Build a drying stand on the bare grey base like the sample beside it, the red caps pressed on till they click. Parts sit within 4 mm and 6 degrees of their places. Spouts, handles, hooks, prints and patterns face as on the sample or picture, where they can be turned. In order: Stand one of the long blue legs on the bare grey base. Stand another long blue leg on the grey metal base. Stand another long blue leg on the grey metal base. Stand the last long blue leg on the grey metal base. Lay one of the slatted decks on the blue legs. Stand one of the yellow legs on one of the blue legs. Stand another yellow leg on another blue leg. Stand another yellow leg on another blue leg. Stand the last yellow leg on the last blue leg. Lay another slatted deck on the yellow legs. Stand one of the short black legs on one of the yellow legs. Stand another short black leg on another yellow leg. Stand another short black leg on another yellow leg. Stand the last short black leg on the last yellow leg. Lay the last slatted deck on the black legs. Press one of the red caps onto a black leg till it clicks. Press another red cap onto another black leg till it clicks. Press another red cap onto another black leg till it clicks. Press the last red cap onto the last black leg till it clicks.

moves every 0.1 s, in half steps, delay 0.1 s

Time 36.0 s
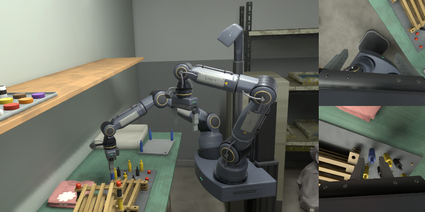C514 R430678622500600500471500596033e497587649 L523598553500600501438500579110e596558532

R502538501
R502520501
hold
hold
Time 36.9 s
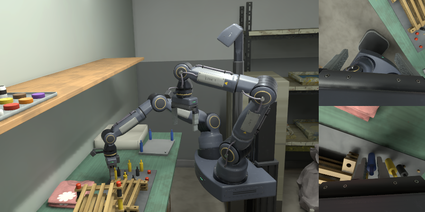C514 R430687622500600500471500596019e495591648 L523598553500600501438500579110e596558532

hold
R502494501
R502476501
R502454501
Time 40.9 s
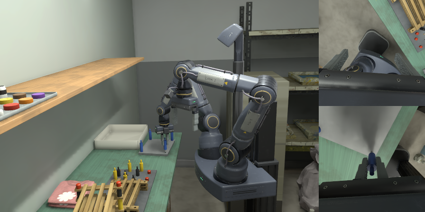C514 R502680716500600500596500529018e536554691 L523598554500600501438500579110e596557532

R502526499
R502524499
R502526499
hold
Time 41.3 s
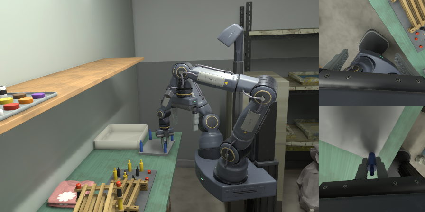C514 R502684716500600500596500529018e531556692 L523598553500600501438500579110e596557532

R502514499
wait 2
R502508499
R502502499500500500515
R504500499
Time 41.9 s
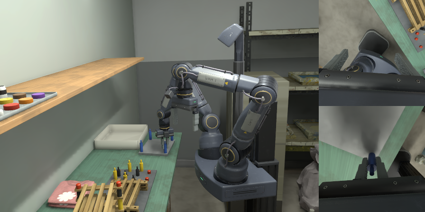C514 R502685716500600500596500528018e530557693 L523598553500600501438500579110e596557532

hold
hold
hold
R500498500
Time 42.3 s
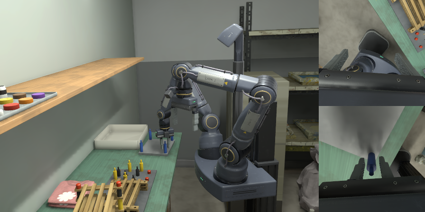C514 R502685716500600500596500528033e530557692 L523598554500600500438500579110e596558532

R500494500
R500476500
R502454499
R500424494
R495406485
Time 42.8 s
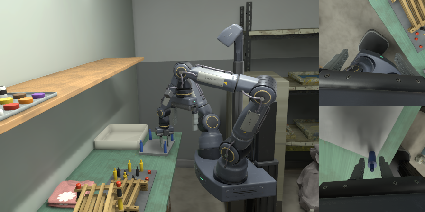C514 R502680716500600500596500528033e535555691 L523598554500600500438500579110e596557532

R485416457500504500500
R472442427500510500527
R461476405499512498500
R456496394499512498500
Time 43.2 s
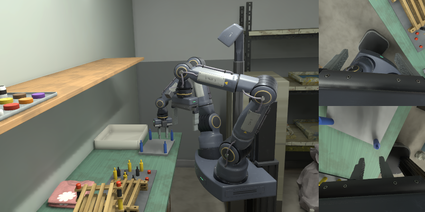C514 R499664707499600500597500525033e552550692 L523598554500600500438500579110e596557532

R456506388500510500500
R456506390500510500500
R456506390498512501500
R454506390498512501500
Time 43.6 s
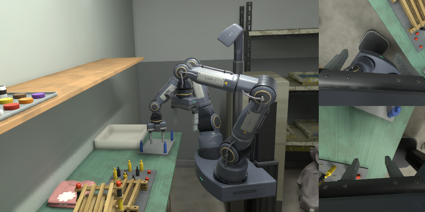C514 R489664685501600501598499517060e543549679 L523598553500600500438500579110e596557532

R454506391499510502500
R454506391499510502500
R456508390498512501500
R457508392498512501500
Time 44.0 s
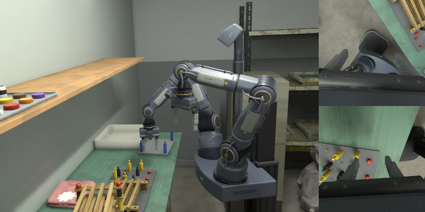C514 R479666662500600501600500509060e535552664 L523598553500600500438500579110e596557532

R455506392500510500500
R456504394500510500500
R455506392498512501500
R457506394499512502500
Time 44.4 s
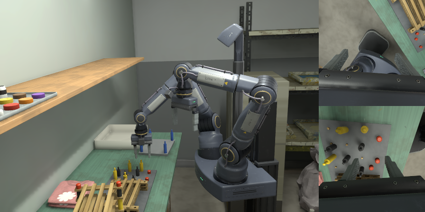C514 R470668639501600501600499501060e529558648 L523598553500600500438500579110e596557532

R457506394499510502500
R456506394498510501500
R457506398498510501500
R460506410500510500500
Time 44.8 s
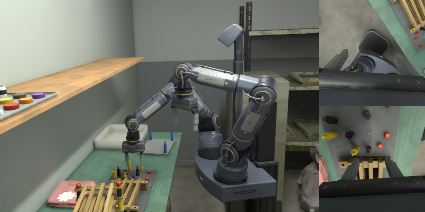C514 R460669616500600500600500493060e524568634 L523598553500600501438500579110e596558532

R470504430500508500500
R480502456
R491500478499502502500
hold
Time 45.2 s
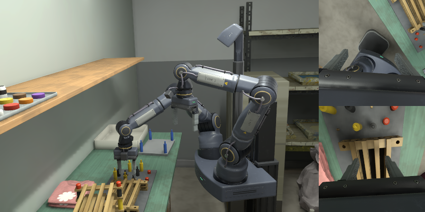C514 R453670600501600501599499487060e519577625 L523598553500600501438500579110e596558532

hold
hold
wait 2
R502498506
hold
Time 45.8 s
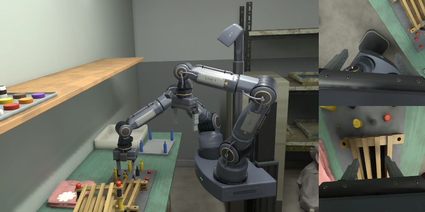C514 R453670599500600500599500487060e519578625 L523598553500600501438500579110e596558532

hold
R501498504
hold
R502498501
R500500485
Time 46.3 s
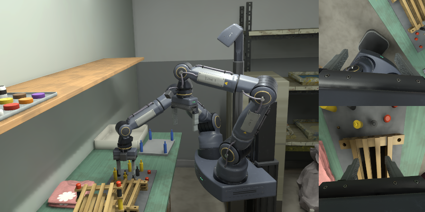C514 R453670600500600500599500487060e519578625 L523598553500600501438500579110e596558532

R498504465
R495508441
R491512423
R491526421
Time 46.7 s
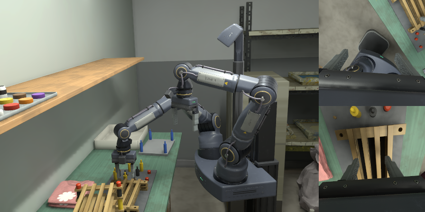C514 R452672590500600501599500487060e518581622 L523598553500600501438500579110e596558532

R494542437
R497550461
R500546485498500501500
R501536498
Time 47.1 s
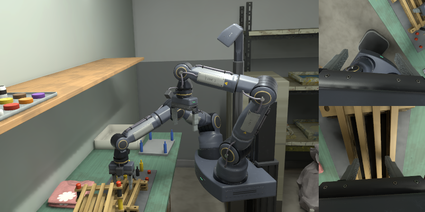C514 R450680579500600501599500487060e515594615 L523598553500600501438500579110e596558532

R502528501
R501516502
hold
hold
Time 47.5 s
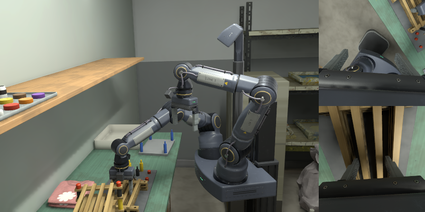C514 R450686578500600500599500487060e514597614 L523598553500600501438500579110e596558532

hold
R501498504500500500460
R501498504500500500460
R502498501500500500460
R502498501500500500460
R502498501500500500490
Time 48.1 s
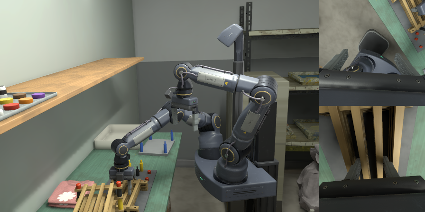C514 R451686579500600500599500487049e514597614 L523598553500600501438500579110e596558532

R501498504500500500490
R501488504500500500490
R501470504
R503444510e514474504
R508422527
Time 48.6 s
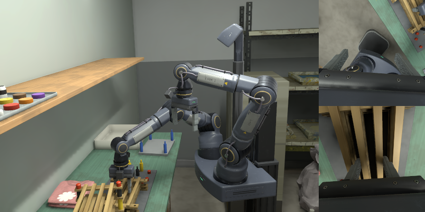C514 R450682579500600500599500487049e514596615 L523598553500600501438500579110e596558532

R514422554
R520446588500502500500
R526472607
R528488615500502500500
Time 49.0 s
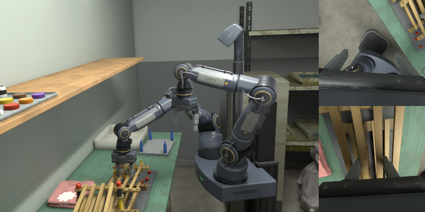C514 R453669592500600500599500486049e519582620 L523598553500600501438500579110e596558532

R526492615
R526494615500502500500
R528494615
R529494617502502499500
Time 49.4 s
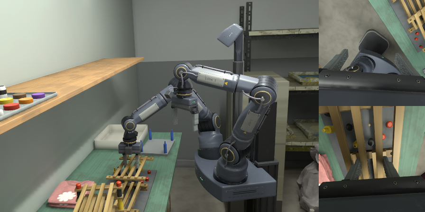C514 R459668616500600499599500485049e523570631 L523598553500600501438500579110e596558532

R526494615502502499500
R527494617
R527494617500502500500
R528494613
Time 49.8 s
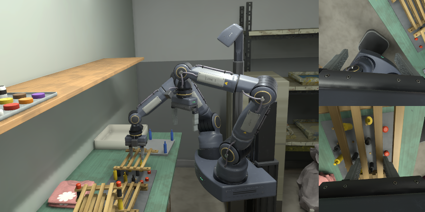C514 R464667640500600500599500484049e526561644 L523598553500600501438500579110e596558532

R528494613500502500500
R526494615
R526494613502502499500
R528494615502504499500
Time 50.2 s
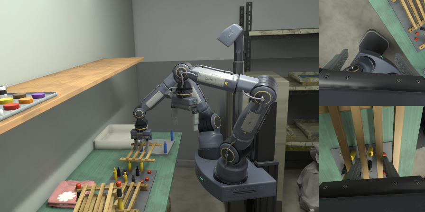C514 R470666663499600500599500483049e528556657 L523598553500600501438500579110e596558532

R528494615
R528494613
R526494613500502500500
R528494615
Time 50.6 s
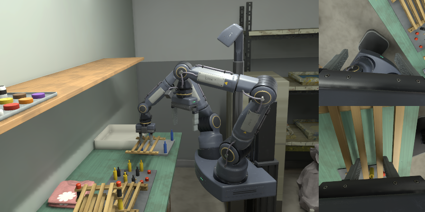C514 R475665687500600500598500481049e531554670 L523598553500600501438500579110e596558532

R528494613
R528492613500502500500
R526492615
R526494613502502499500
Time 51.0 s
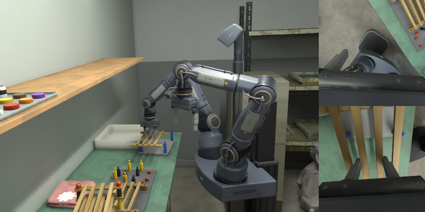C514 R480664711500600499598500480049e532554682 L523598554500600501438500579110e596558532

R528494615502502499500
R528494613
R527496609500502500500
R526500601
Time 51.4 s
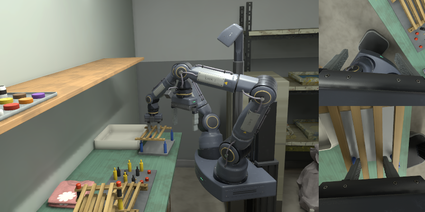C514 R486664735500600500598500479049e531556691 L523598554500600501438500579110e596557532

R522510579502502499500
R513522548
R506526519
R503514503
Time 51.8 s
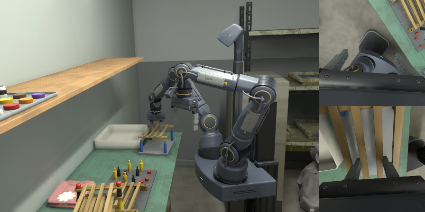C514 R489667749501600500597499478049e526561698 L523598554500600500438500579110e596557532

hold
R502496499
hold
R502500499
R503506497
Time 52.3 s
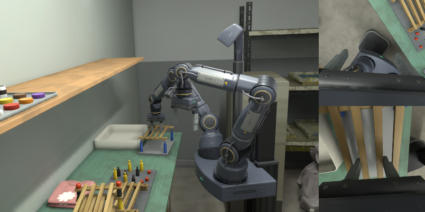C514 R489668749501600500598500478049e525562698 L523598554500600500438500579110e596557532

R503512497
R502514499
R502514499
R502516499
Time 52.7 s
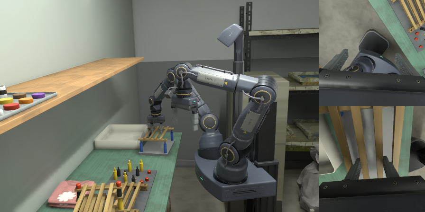C514 R489671749501600500597499478049e523563699 L523598554500600500438500579110e596557532

R502518499
R502520499
R502518499
hold
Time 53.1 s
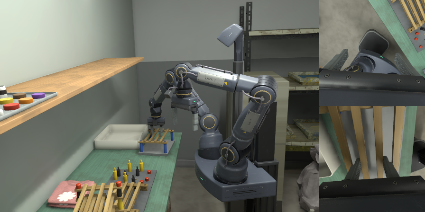C514 R489676749501600500597500478049e521565700 L523598554500600500438500579110e596557532

hold
hold
R504500499500502500511
hold
hold
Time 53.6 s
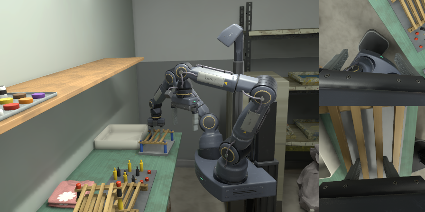C514 R489676749500600500597500477049e521565700 L523598554500600500438500579110e596557532

hold
R502496499
R502478499
R501458498
